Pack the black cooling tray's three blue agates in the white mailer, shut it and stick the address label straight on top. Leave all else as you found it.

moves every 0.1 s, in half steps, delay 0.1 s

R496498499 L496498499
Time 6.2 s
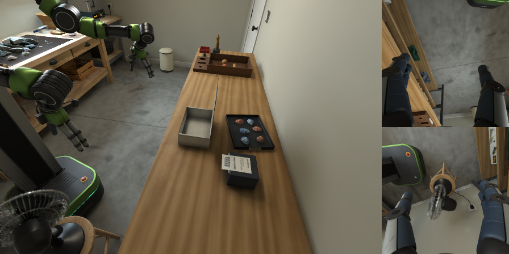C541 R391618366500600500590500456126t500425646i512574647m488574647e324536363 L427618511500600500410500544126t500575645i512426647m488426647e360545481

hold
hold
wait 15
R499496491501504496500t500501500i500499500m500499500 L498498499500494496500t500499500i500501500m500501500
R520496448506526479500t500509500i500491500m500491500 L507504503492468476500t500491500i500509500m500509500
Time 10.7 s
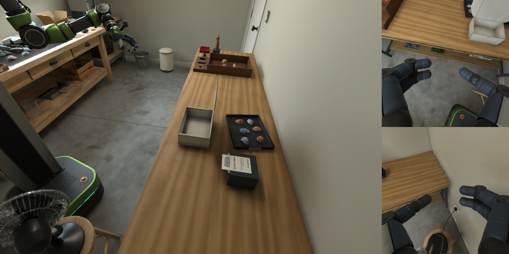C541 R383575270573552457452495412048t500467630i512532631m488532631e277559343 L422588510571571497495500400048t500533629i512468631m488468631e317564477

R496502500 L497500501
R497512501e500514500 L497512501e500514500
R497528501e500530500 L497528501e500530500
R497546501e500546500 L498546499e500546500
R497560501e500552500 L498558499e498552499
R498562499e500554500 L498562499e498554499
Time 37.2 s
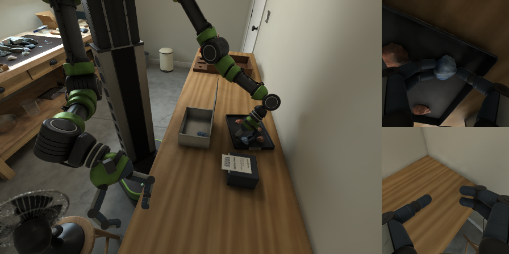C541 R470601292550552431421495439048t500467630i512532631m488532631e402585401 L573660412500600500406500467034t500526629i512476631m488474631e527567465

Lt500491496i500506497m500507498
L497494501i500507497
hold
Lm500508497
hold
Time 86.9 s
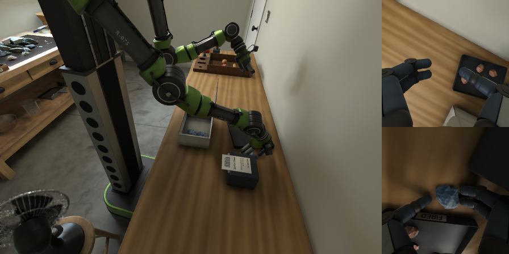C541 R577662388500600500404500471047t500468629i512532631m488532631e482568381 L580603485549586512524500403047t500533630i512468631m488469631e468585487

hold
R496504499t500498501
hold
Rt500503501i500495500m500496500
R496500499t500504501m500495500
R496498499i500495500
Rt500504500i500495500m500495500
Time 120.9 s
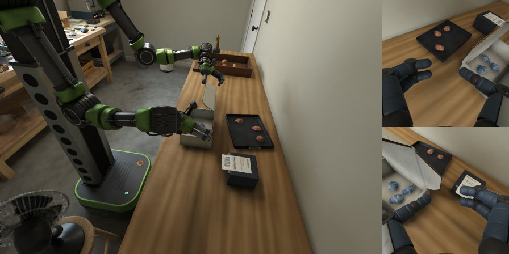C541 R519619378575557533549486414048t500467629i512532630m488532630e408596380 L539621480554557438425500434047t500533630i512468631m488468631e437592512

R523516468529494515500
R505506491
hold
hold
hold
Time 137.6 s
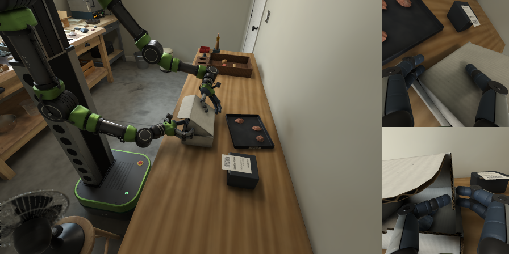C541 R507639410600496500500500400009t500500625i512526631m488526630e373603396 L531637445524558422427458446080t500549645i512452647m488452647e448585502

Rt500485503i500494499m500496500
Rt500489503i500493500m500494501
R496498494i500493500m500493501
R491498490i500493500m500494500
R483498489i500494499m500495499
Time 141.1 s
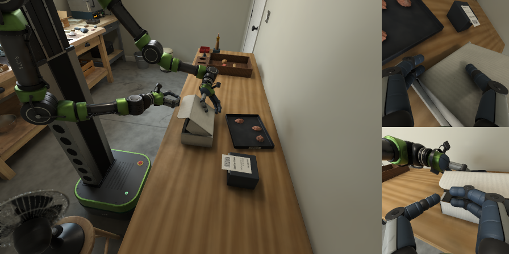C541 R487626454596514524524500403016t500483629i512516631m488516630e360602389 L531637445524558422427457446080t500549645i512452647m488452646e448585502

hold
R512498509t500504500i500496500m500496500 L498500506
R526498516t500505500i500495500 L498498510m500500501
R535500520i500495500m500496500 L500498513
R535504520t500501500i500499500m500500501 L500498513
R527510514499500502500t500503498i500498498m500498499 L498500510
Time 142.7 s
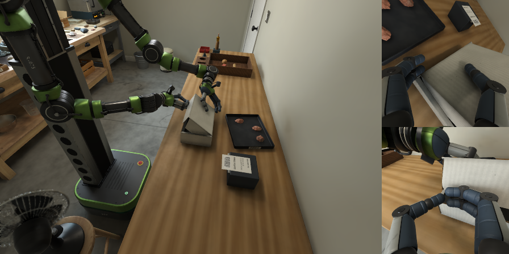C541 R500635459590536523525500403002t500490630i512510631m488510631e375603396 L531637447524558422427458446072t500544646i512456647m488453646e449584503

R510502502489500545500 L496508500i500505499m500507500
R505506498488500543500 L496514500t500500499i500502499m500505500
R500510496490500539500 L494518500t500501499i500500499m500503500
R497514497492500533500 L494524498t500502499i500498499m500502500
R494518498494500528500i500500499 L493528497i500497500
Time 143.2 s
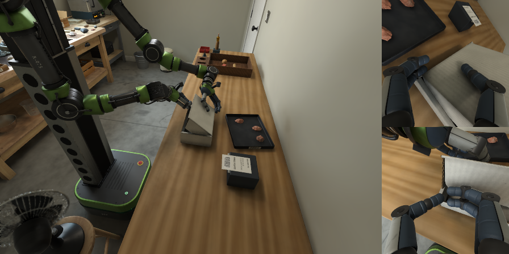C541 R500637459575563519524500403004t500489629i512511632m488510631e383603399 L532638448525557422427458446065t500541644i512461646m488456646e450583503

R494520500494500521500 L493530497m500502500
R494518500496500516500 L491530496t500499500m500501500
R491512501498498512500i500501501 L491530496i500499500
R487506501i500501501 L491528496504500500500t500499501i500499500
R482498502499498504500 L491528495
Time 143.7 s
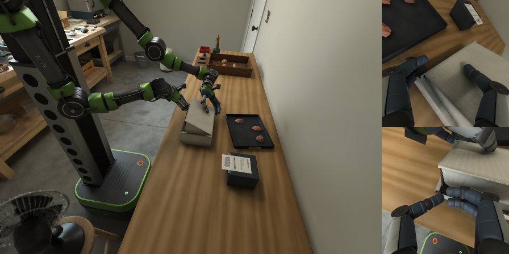C541 R498642459566574516524500403003t500489629i512509630m488510631e386602400 L532642448524557421428456447071t500545643i512459646m488456646e453581503

R478492502i500501501 L491528495
R471482502500500500500 L491528495i500499500
R464478504 L494526493
R457476505 L496520494t500496500
R457474505 L495516496
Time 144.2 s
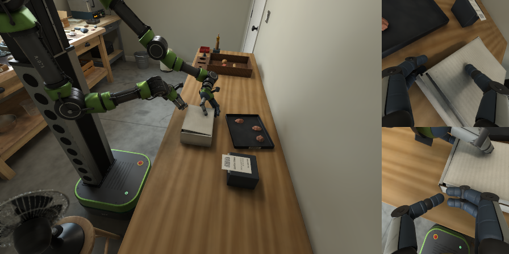C541 R493640460565574516524500403003t500489629i512510631m488510631e381603398 L531646448523557422427457447073t500547644i512458646m488455646e456579503

R469480503
Ri500499500
hold
R498500499
hold
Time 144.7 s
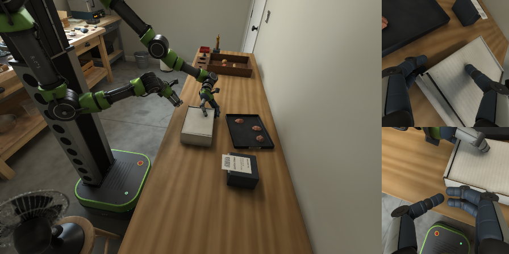C541 R488637460565574516524500403003t500489629i512509631m488510631e378603397 L531647448524557422427457446073t500547644i512458646m488455646e456578503

R501498492499500497500t500496500i500504500m500504500 L499500497
R512488456487498484500t500488500i500513500m500512500 L509464504t500498501i500497501m500500501
R528478414475498469500t500483500i500517500m500517500 L519426511504498500500t500503502i500493501m500496501
R537468386462496458500 L516408519516496502500t500507502i500491501m500493501
R538464376456494453500 L502418522533494508500t500507501m500494500
R539462374447492454500 L490444520549486516500
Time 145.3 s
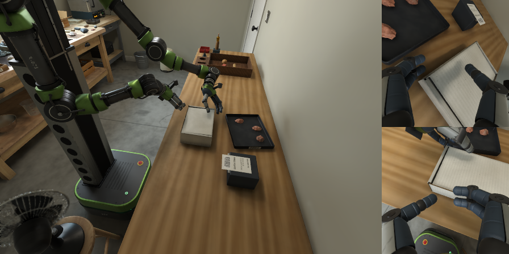C541 R493633446577563507524481405034t500474630i512525631m488525631e373603395 L534636450524562426429459443083t500551646i512451647m488451647e449584503

R540464372442490457500 L485466518559478524500
R542464371438490460500 L484482515563470530500
R542470371434488465500 L484488513562464534500
R544474371432488470500 L487488512559458537500
R545480369428488475500 L484490513554452538500
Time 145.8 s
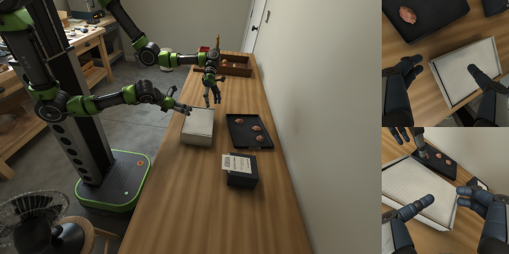C541 R503625418593536493519436426038t500472630i512527631m488527631e370603395 L531631455518592464449477417087t500553646i512449647m488448647e444587498

R547490368430488482500 L484490515551448536500
R549502369430488488500 L484490515546448532500
R552518372435490497500 L488492510530462522500
R553532377440490505500
R554550384450492513500 L497498503505492504500
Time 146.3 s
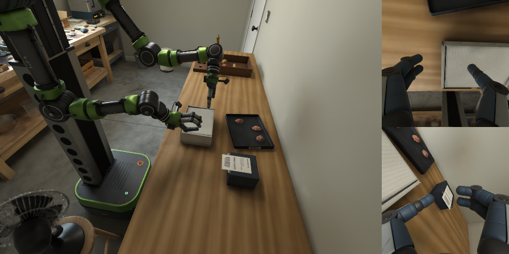C541 R513624393597521488516408464038t500472630i512527631m488527631e375603395 L528630458502600498482498402087t500553646i512449647m488448647e446585494

R555566393459494519500
R553582405470496523500
R548588418482498525500
R531564445490500520500
R514532473
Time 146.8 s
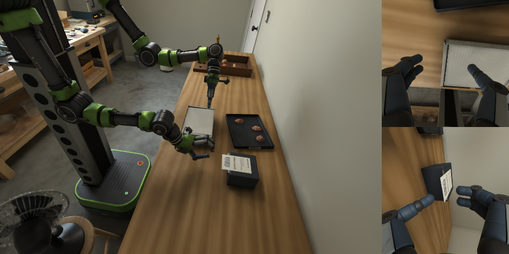C541 R526641368594531487531405494038t500472630i512527631m488527631e395601391 L528630459500600500485500401087t500553646i512449647m488448647e447585493

R502508494
hold
hold
hold
hold
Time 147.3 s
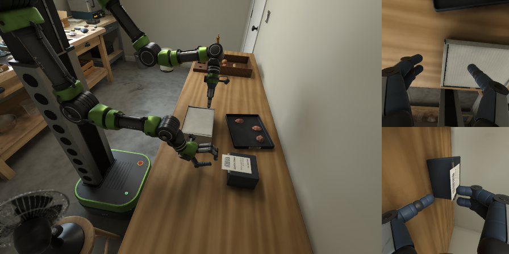C541 R527644366593534486534406495038t500472630i512527631m488527631e397600391 L528629459500600500485500401087t500553646i512449647m488448647e446585493

hold
R499498502 L498498499
R499498502
hold
hold
R516500497t500504500i500495500m500495500 Lt500497500i500504500m500504500
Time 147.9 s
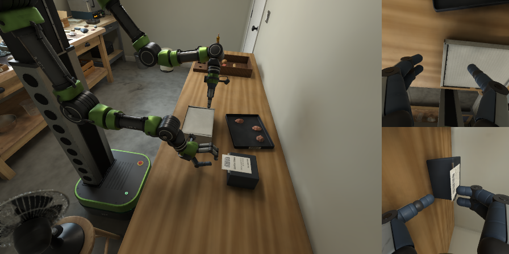C541 R527644366593534486534406495038t500472630i512527631m488527631e397600391 L528629458500600500485500401087t500553646i512449647m488448647e446585493

R534500494t500505500 L498500499t500489496i500511495m500511495
R548500492t500505500i500494500m500495500 Lt500489495i500511494m500512494
R550500493t500505500i500494500m500495500 Lt500487490i500513488m500513488
R545500494t500505500i500494500m500495500 Lt500487486i500512487m500512487
R536498494t500505500i500494500m500495500 L497498501t500488489i500511490m500511490
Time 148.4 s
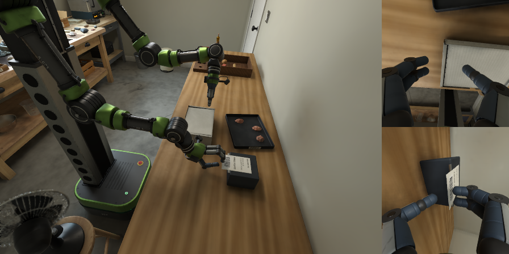C541 R537644365593534486534406495023t500479629i512519631m488520631e406598389 L528630458500600500485500401054t500537636i512466636m488466636e447585493

R523498496t500505500i500494500m500495500 Lt500489493i500510495m500510495
Rt500505500i500494500m500495500 Lt500501500i500498500m500498500
Rt500505500i500494500m500495500 Lt500496498i500503499m500503499
R497498501t500505500i500494500m500495500 Lt500499499i500501499m500501499
Rt500505500i500494500m500495500 Lt500495498i500504499m500504499
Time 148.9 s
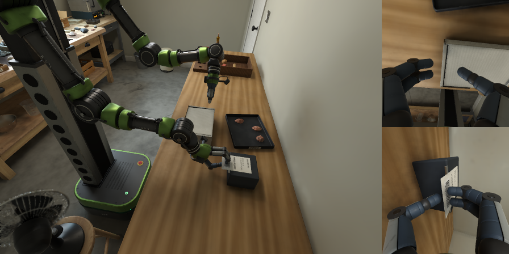C541 R540644364593534486534406495009t500486629i512511631m488513631e410596388 L528630458500600500485500401038t500528629i512473631m488473631e446585493

Rt500505500i500499499m500495500 Lt500494498i500505499m500505499
Rt500505500i500500499m500495500 Lt500493498i500505499m500505499
Rt500505500m500494500 Lt500500501i500500501m500500501
Rt500500499i500498499m500499499 Lt500499500i500502500m500502500
R500498500t500502498i500496499m500497498 Lt500502502i500500501m500500501
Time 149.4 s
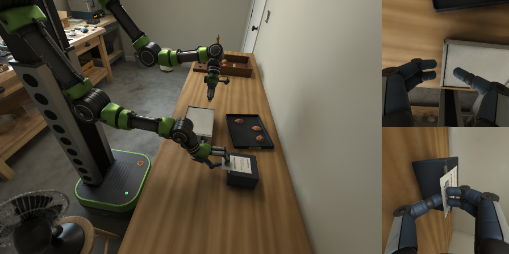C541 R540644364593534486534406495001t500492630i512510631m488509632e409596389 L528630458500600500485500401029t500523628i512477630m488477630e446585493

R500490500t500504496i500495497m500495496
R502476501i500495498
R504460500t500505497i500495498
R504448500
R504438500m500497499
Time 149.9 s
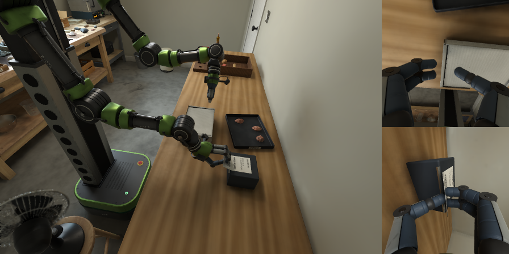C541 R541639364593534486534406495000t500493628i512507630m488507629e410596388 L528630458500600500485500401030t500524630i512477631m488477631e446585493

R506434500i500496498
R509430499
R508432501
R503436510
R492442527499502497500
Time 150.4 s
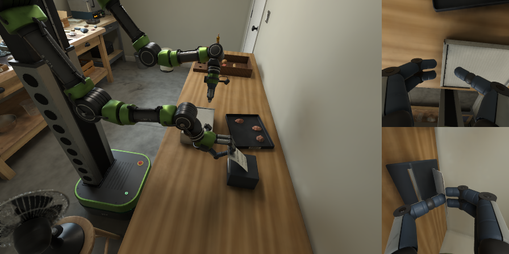C541 R542625365593534486534406495000t500493628i512507630m488507630e412595388 L528630458500600500485500401030t500524630i512477631m488477631e446585493

R472454562500502496500
R455468596500504494500
R444480620502504494500
R443486628501506496500
R442490630
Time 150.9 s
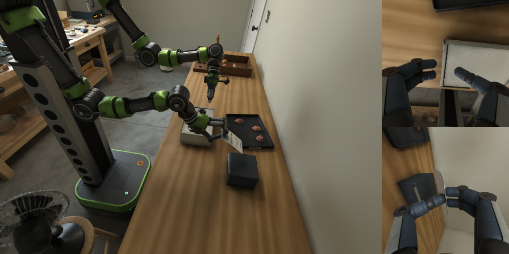C541 R534618384593532483531405493000t500493628i512507630m488507630e402599395 L528630458500600500485500401030t500524630i512477631m488477631e446585493

R444494631501504498500
R445500629
R445506629503500499500
R443512628502498501500
R441518628501496503500
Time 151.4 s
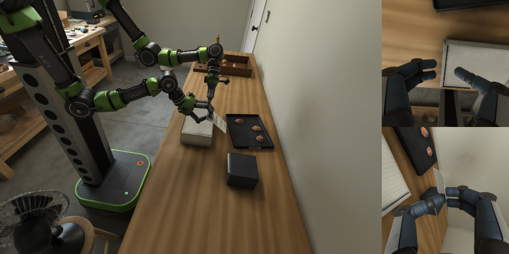C541 R522618412593531482530405492000t500493628i512507630m488507630e393601400 L528630458500600500485500401030t500524630i512477631m488477631e447585493

R441526623499494504500
R444532614498492506500
R462524580
hold
R494504511499498502500
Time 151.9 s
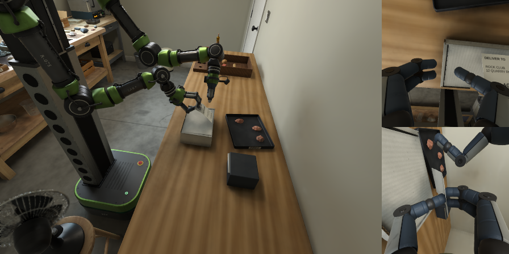C541 R512623433593534485533406494000t500493628i512507630m488507630e390602402 L528630458500600500485500401030t500524630i512477631m488477631e447585493

hold
R498500499500498500500
hold
Rt500503499i500495497
hold
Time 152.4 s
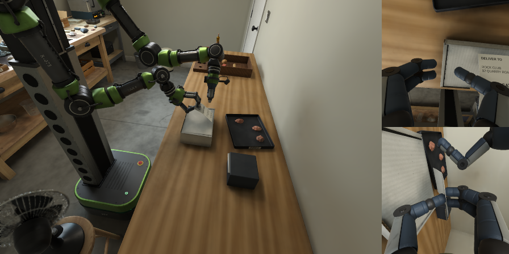C541 R512624433593534486534406495000t500493628i512507630m488507630e390602403 L528630458500600500485500401030t500524630i512477631m488477631e447585493

hold
R496498499
L496498500
hold
hold
hold
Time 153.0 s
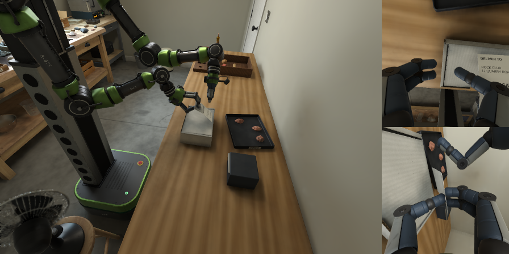C541 R512624433593534486534406495000t500493628i512506630m488507630e389602402 L528630459500600500485500401030t500524630i512477631m488477631e446585493

R501508498500502500500 L498498499
R501518498497506501500
R498524499 L496498494
R496526500499504504500 L493498489
R491526501502502507500 L490500475
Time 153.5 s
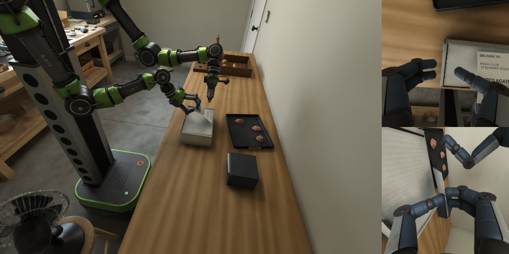C541 R512627433592535483534406495000t500493628i512506630m488507630e390602403 L528630458500600500485500401030t500524630i512477631m488477631e446585493

R487526501503502510500 L487502461
R484528503501500513500 L482506440
R482528502503500516500 L477510425
R482526502503500516500 L475518414
R484524503503500516500 L475526414
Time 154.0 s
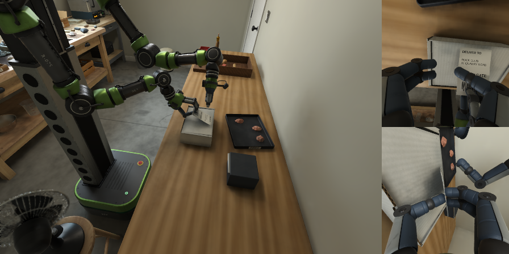C541 R510633433589543483542410493000t500493628i512506630m488507630e390602403 L525631447500600500485500401030t500524630i512477631m488477631e445586490

R487522501503500516500 L479534424
R489518502503500516500 L483540436
R489514500503500514500 L488544457
R491510501502500511500 L491542473
L496538488
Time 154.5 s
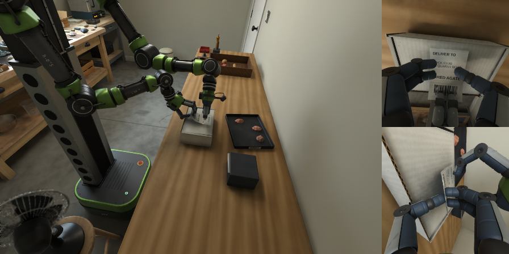C541 R507638434583553484552415492000t500493628i512506630m488507630e392601404 L521639433500600500485500401030t500524630i512477631m488477631e444585483

L496532494
L496520499
hold
hold
Ri500497498m500497499
